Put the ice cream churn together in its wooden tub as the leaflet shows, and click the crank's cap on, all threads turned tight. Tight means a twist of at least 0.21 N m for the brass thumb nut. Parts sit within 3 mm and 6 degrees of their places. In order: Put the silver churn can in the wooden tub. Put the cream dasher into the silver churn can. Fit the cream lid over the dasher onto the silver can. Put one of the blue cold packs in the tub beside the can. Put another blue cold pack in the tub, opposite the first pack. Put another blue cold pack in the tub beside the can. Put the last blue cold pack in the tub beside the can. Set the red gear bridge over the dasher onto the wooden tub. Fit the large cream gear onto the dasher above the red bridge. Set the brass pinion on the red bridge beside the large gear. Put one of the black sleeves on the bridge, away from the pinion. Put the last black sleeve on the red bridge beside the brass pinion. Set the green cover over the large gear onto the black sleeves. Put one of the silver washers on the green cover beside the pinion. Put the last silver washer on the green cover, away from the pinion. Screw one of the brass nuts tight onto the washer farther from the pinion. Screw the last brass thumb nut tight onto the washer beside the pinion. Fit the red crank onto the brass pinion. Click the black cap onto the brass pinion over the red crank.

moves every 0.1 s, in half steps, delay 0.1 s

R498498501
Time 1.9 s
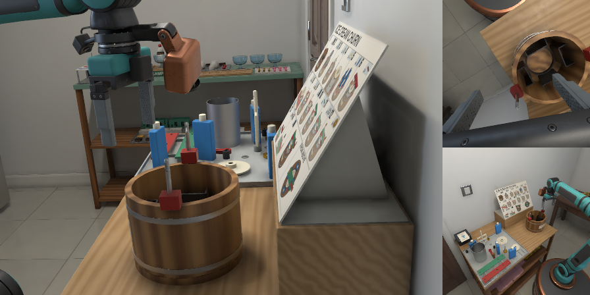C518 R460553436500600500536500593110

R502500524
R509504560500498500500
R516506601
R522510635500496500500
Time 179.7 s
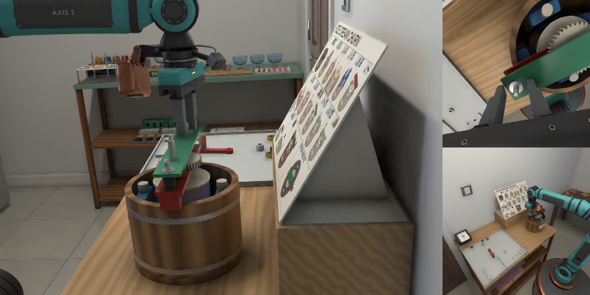C518 R479566478500600501464501407034

R500492500
R501466506
R507438517
R522438550499498498500
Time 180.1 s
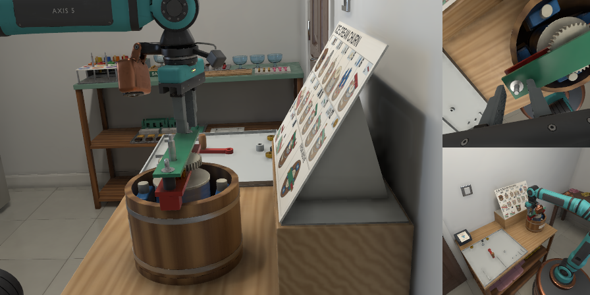C518 R479563479500600501464501407034

R539464584499496498500
R552508611
R558542621500496500500
R557562624500496500500
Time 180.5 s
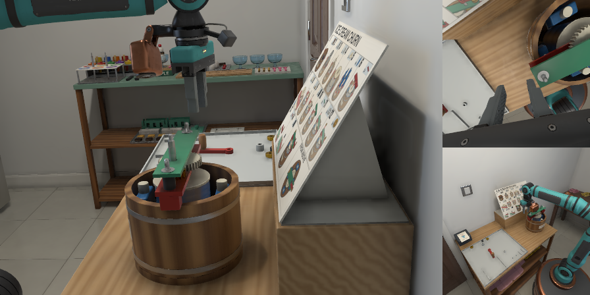C518 R486559492500600500465500406034

R557570624
R557570624502496499500
R557572624502496499500
R556570622502494499500
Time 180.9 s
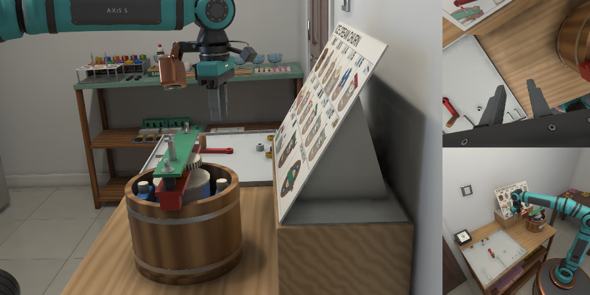C518 R496570512500600500467500406034

R556570622
R558570621502496499500
R558572621503496501500
R558572621502494499500
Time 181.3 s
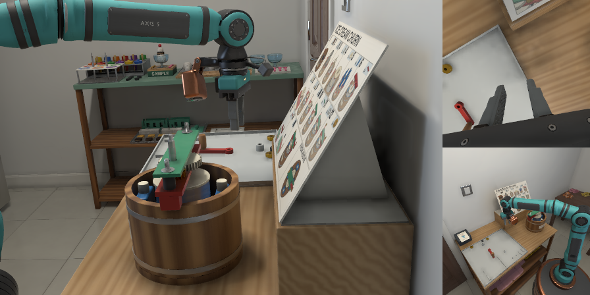C518 R506582532500600500469500405034

R556570622
R556570622502496499500
R556570622502496499500
R557570620
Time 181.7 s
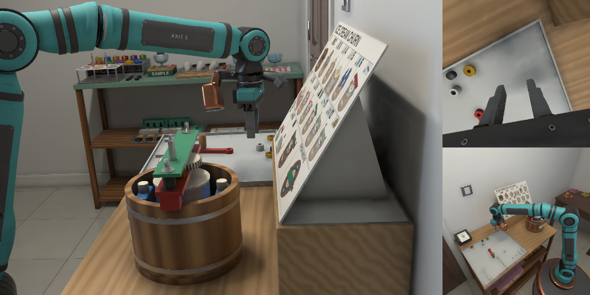C518 R516594553500600500472500404034

R554566614500496500500
R546556598500496500500
R537544578
R521526545502498499500
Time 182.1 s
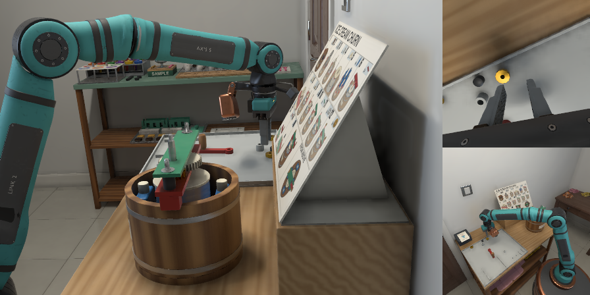C518 R526605571500600499474499403034

hold
R500500504
hold
hold
R499522498500500500509
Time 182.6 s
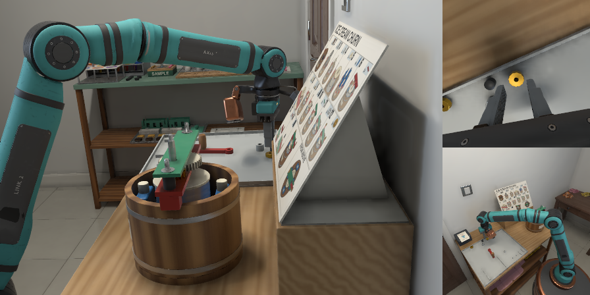C518 R528608575500600500475500403034

R499544498
R499554498
R499544498
R497522499
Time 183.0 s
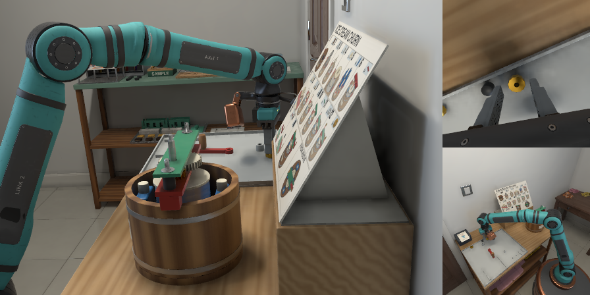C518 R528614575500600500475500403043

hold
hold
hold
R499496498500500500460
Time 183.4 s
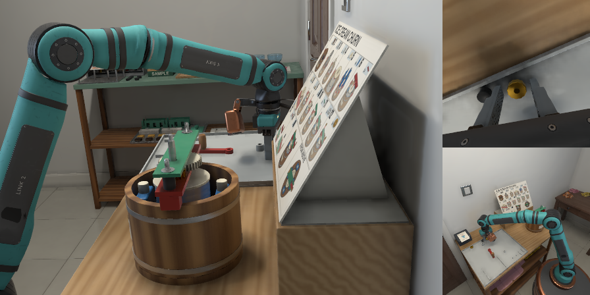C518 R528617575500600500475500403043

R499496498500500500460
R499496498500500500460
hold
R495492496
R487472482
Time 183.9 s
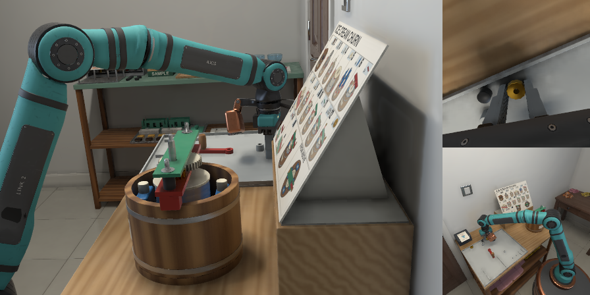C518 R528617575500600500475500403026

R478446462
R464426429
R452418403
R444418385
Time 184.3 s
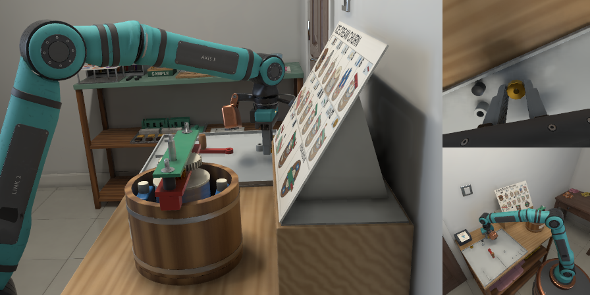C518 R525611570500600500475500403026

R438420379
R438420379
R438420379
R438420379
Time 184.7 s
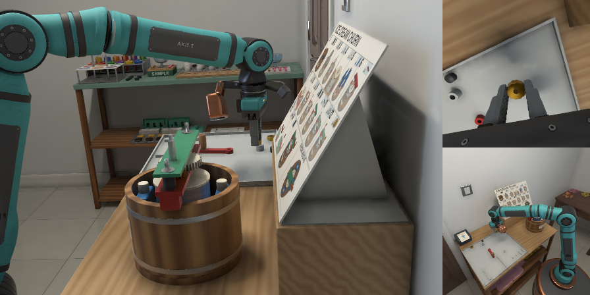C518 R516598551500600501475501403026

R440420378
R440422378
R439420376
R439420376
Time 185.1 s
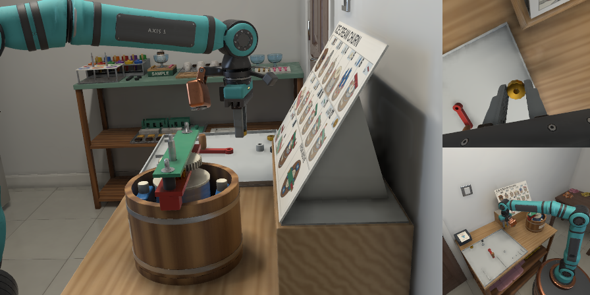C518 R506585531500600501475501403026

R437420377
R438420379
R438422379
R440420378
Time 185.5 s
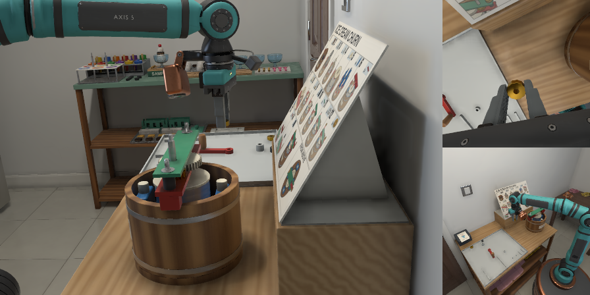C518 R495572511500600501475501403026

R439422376
R439422376
R442432381
R455468408
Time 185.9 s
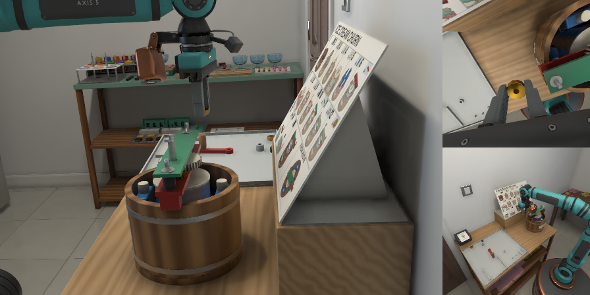C518 R485560491500600501475501403026

R470508439
R485526469
R493518488
hold
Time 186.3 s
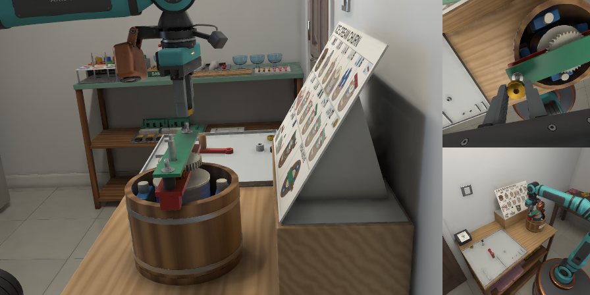C518 R479558478500600500474500403026

hold
hold
R500502500
R501506502
R501514502
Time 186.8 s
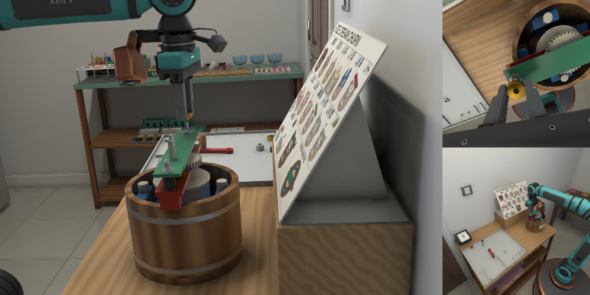C518 R479559478500600500474500403026

R498518501
R497522499502498499500
R497522499
R497516499
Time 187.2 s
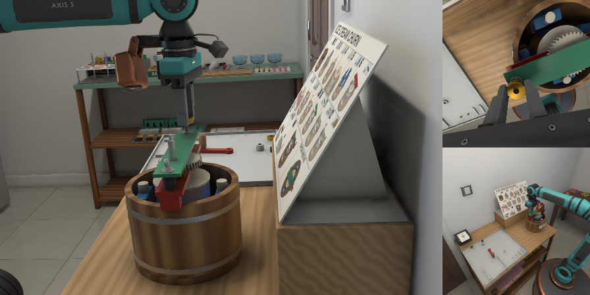C518 R479562478500600500475500403026

hold
hold
R497500499500530500500
R497500499500562500500
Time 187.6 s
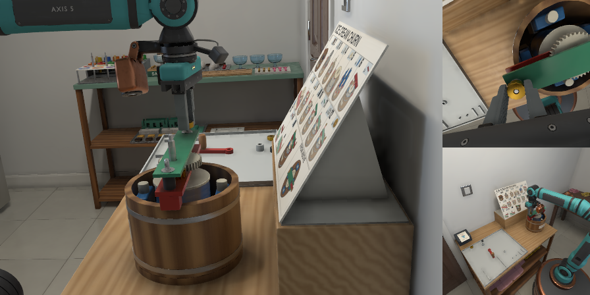C518 R479564478500600501475501403026

R497500499500600500500
R497500499500622500500
R497500499500636500500
R497500499500640500500
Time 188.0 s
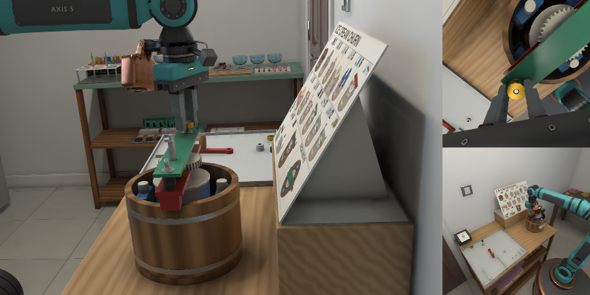C518 R479564478500600500435501424025

R497500499500642500500
R497500499500642500500
R500500500500642500500
R500500500501642502500
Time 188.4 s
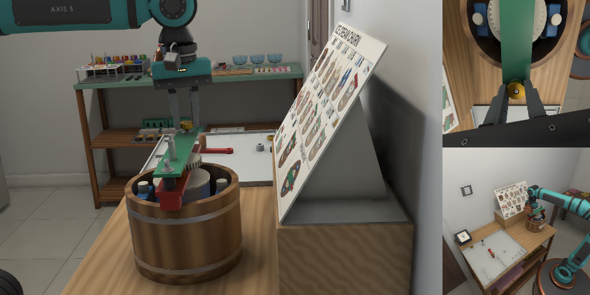C518 R479564478501600500400501494025

R500500500501642502500
R500500500500642500500
R500500500500642500500
R500500500500642500500
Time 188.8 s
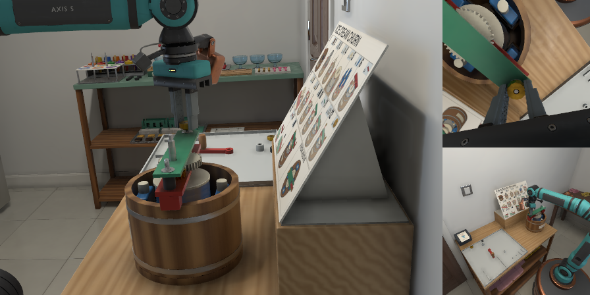C518 R479564478500600500427500568025

R500498500500642500500
R500498500500642500500
R500498500500642500500
R499498498500642500500
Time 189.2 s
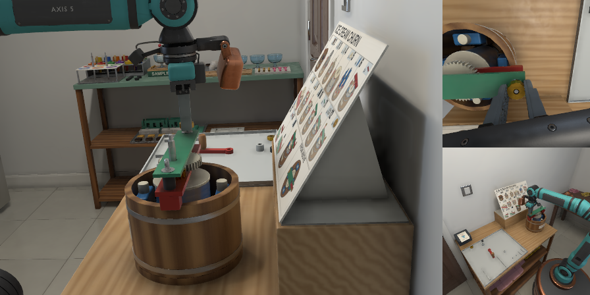C518 R479564478500600500500500600025

R499498498500642500500
R499498498500642500500
R499498498500642500500
R499498498500642500500
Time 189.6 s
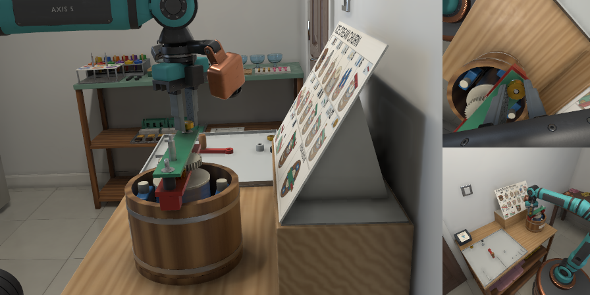C518 R479564478500600500572500569025

R499498498500642500500
R499498498500642500500
R499498498500642500500
R499498498500642500500
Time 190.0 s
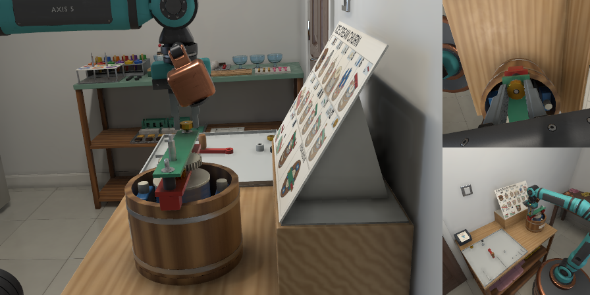C518 R479564478500600500600500495025

R499498498500642500500
R499498498500642500500
R499498498500642500500
R499498498500610500500
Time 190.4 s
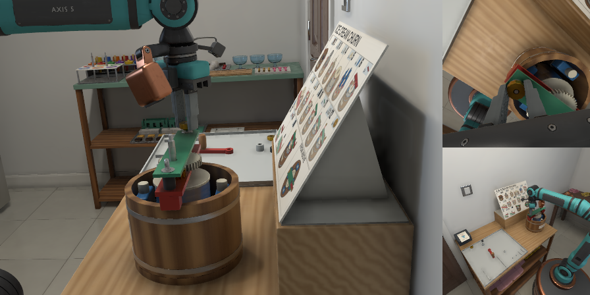C518 R479564478500600500565500424025

R499498498500566500500
hold
hold
hold
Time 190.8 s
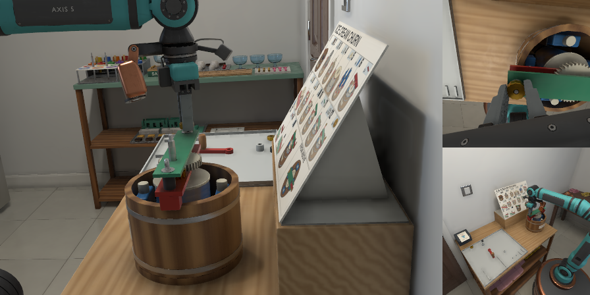C518 R479564478500600500522500402025

R497498499500466500510
R497498499500430500500
R497498499500390500500
R497498499500372500500
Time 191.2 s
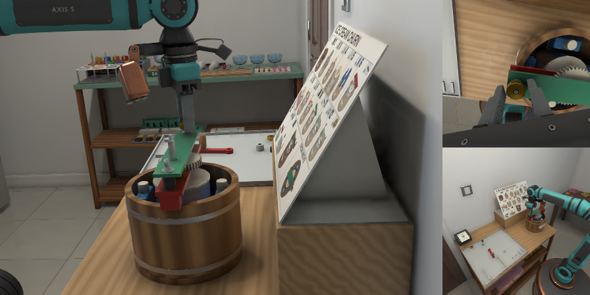C518 R479564478500600500536500407035

R497498499500362500500
R497498499500360500500
R497498499501358497500
R497498499501358497500
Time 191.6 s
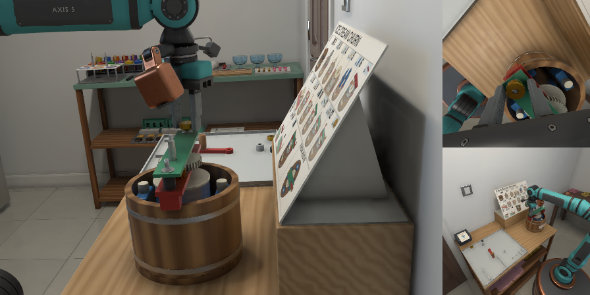C518 R479564478499600500590501457035

R497498499501358497500
R497498499500358500500
R497498499500358500500
R498498501500358500500
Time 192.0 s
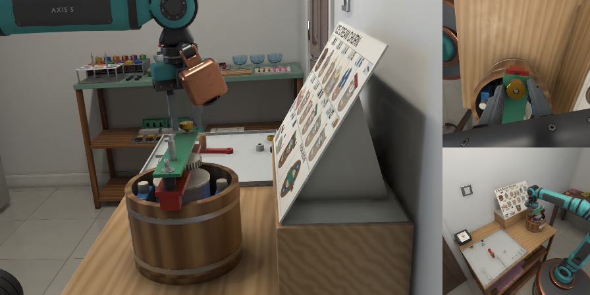C518 R479564478500600500593500537035

R498496501499358498500
R498496501501358497500
R497498499502358499500
R497498499500358500500
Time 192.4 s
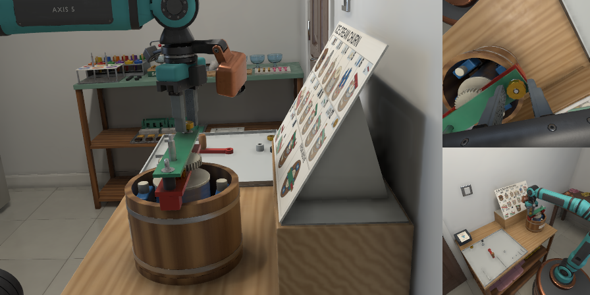C518 R479564478500600500536500593035

R497498499500358500500
R497498499500358500500
R497498499502358499500
R497498499502358499500
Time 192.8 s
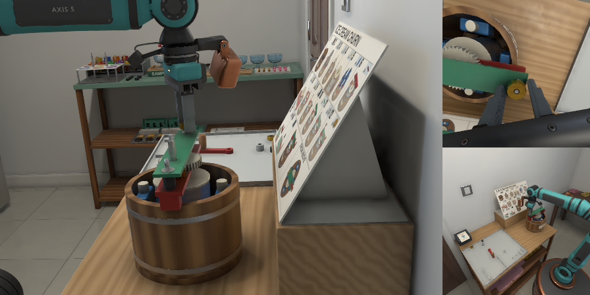C518 R479564478500600500456500590035

R497498499500358500500
R497498499500358500500
R498498501500358500500
R498498501500358500500
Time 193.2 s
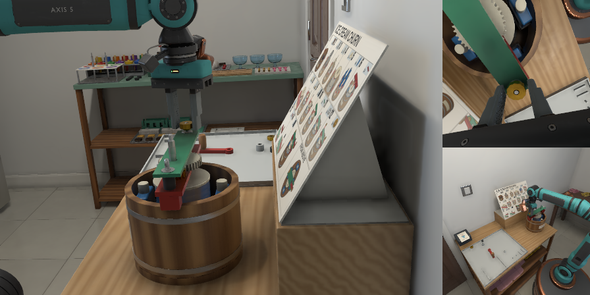C518 R479564478500600500404500529035

R498498501500358500500
R497498499500358500500
R497498499500360500500
R497498499500394500500
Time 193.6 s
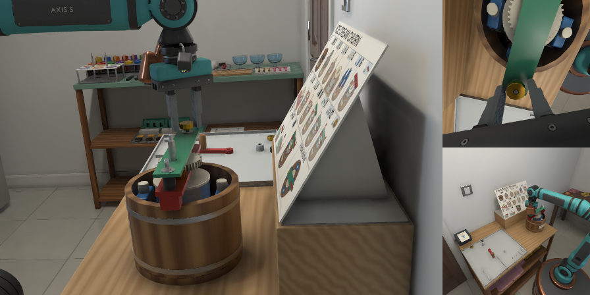C518 R479564478500600500413500450035

R498498501500440500500
R498498501500478500500
hold
hold
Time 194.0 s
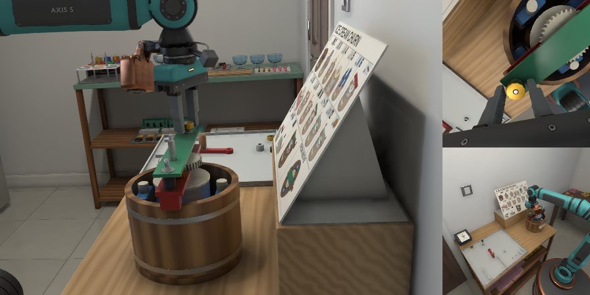C518 R479564478500600500446500416035

hold
R497496499500520500465
R497496499500544500500
R497498499500582500500
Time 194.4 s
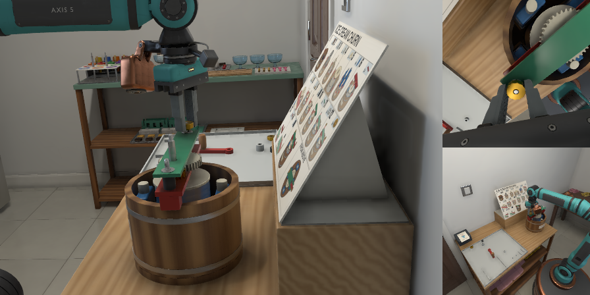C518 R479564478500600500442500418026

R497498499500610500500
R497498499500630500500
R497498499500638500500
R497496499500640500500
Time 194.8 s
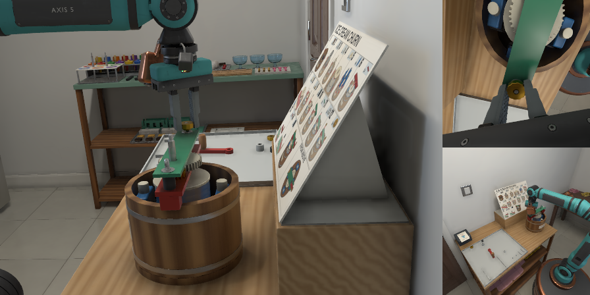C518 R479564478500600500406500467025

R497496499500640500500
R497496499500640500500
R497496499500638500500
R497496499500638500500
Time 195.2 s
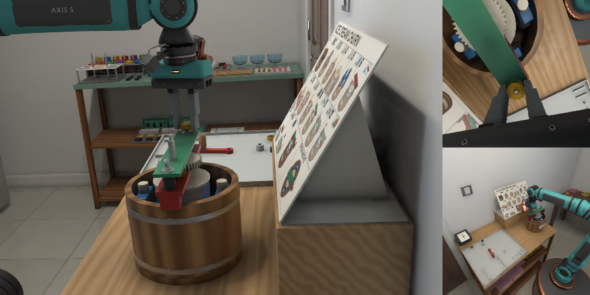C518 R479564478500600500411500546025

R497496499500638500500
R497496499500640500500
R497496499500640500500
R497496499501640502500
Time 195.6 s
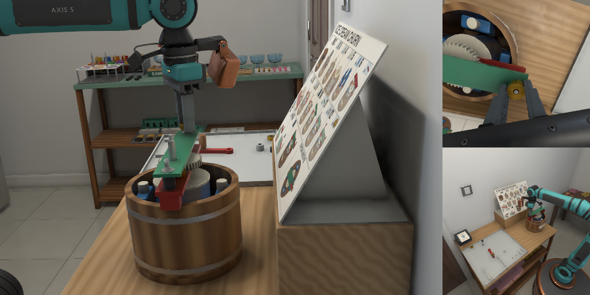C518 R479564478500600500471500596025

R497496499501640502500
R497496499500640500500
R497496499500640500500
R497496499500640500500
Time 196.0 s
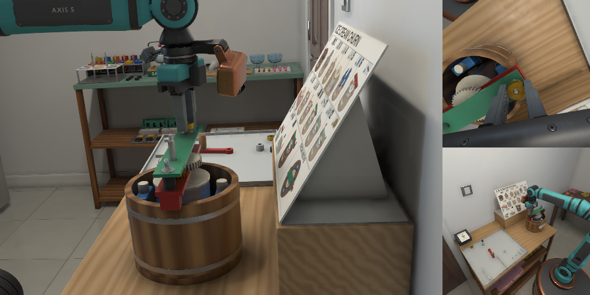C518 R479564478500600500549500587025

R497496499500638500500
R497496499500638500500
R497496499500638500500
R497496499500640500500
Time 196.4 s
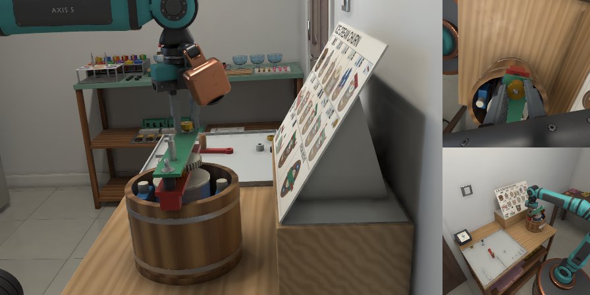C518 R479564478500600500597500525025

R497496499500640500500
R497496499500640500500
R497496499500640500500
R497496499500640500500
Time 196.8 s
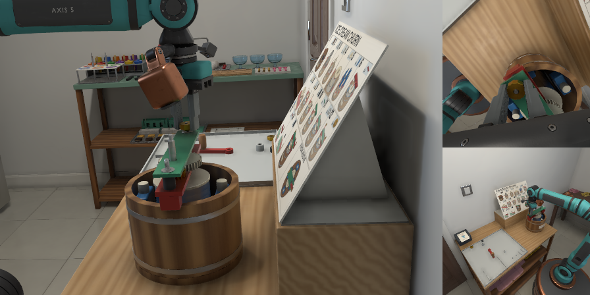C518 R479564478500600500585500447025

R497496499500638500500
R497496499500612500500
R497496499500568500500
hold
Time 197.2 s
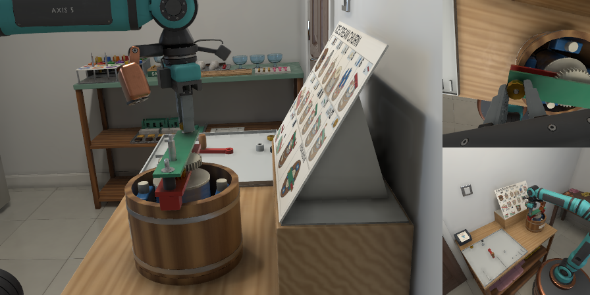C518 R479564478500600500527500404025

hold
hold
R497496499500494500510
R497496499500466500500
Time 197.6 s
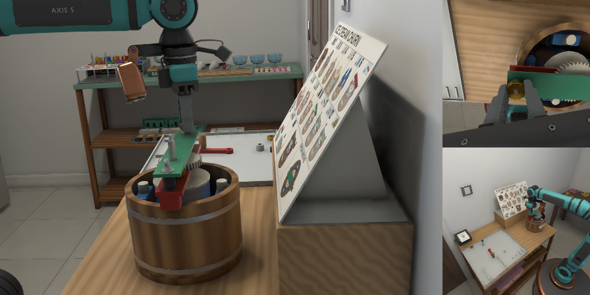C518 R479564478500600500521500402029

R497498499500430500500
R497500499500394500500
R497500499500372500500
R497498499500362500500
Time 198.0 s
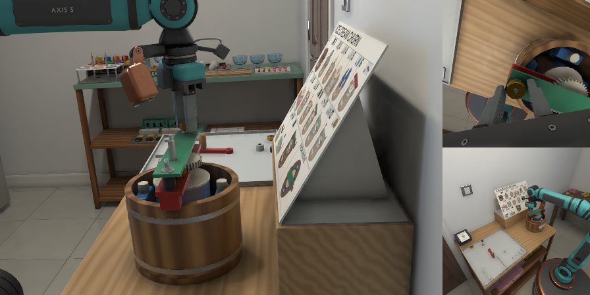C518 R479564478500600500558500418035

R498498501500358500500
R498498501500358500500
R498498501501358497500
R497498499501358497500
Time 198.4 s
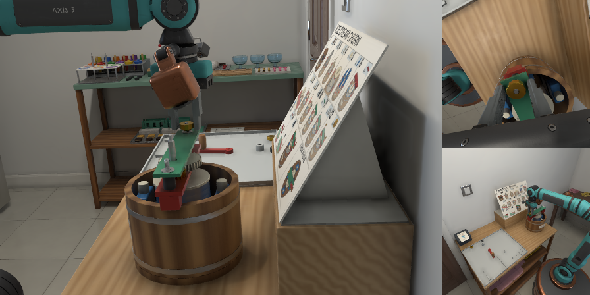C518 R479564478499600500599501486035

R497498499501358497500
R497498499500358500500
R497498499500358500500
R497498499500358500500
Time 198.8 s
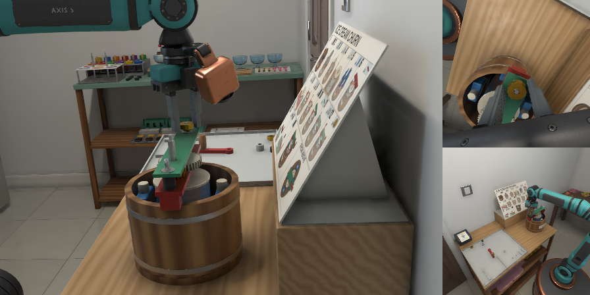C518 R479564478500600500577500563035

R497496499501358497500
R497496499501358497500
R497498499502358499500
R497498499500358500500
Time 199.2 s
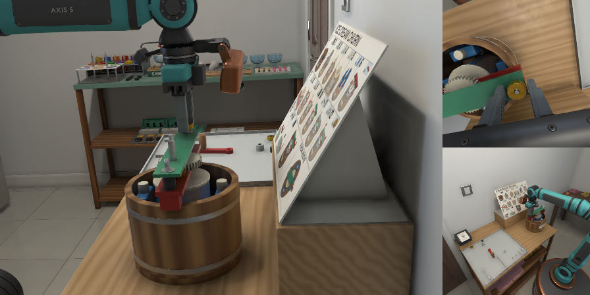C518 R479564478500600500506500600035

R500498500500358500500
R500498500500358500500
R498498501500358500500
R497498499500358500500
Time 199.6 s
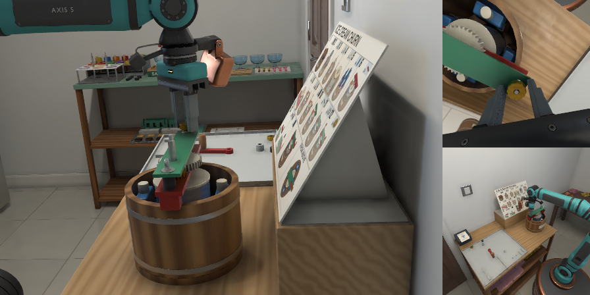C518 R479564478500600500431500572035

R497498499500358500500
R497498499500358500500
R498498501500358500500
R498498501500358500500
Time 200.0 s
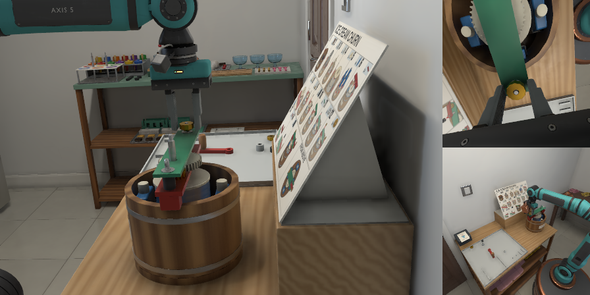C518 R479564478500600500400500499035

R498498501500358500500
R497498499500360500500
R497498499500394500500
R497498499500440500500
